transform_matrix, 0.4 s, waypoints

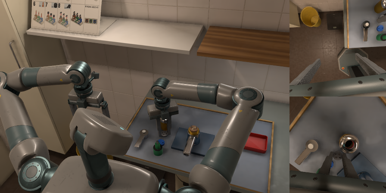R 545 -41 35, 0 0 -100, 49 -87 0, 33. L 401 228 175, 0 0 -100, 0 -100 0, 128. Camera -311 -288 965, 73 28 -62, 29 -95 -8
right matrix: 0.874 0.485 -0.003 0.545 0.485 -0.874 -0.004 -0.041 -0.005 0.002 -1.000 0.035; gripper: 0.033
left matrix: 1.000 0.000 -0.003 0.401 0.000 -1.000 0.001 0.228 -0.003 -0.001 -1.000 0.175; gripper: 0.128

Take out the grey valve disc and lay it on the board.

right matrix: 0.875 0.485 -0.002 0.545 0.485 -0.875 -0.002 -0.042 -0.002 0.001 -1.000 0.025; gripper: 0.024
left matrix: 1.000 0.000 -0.002 0.401 0.000 -1.000 0.001 0.228 -0.002 -0.001 -1.000 0.175
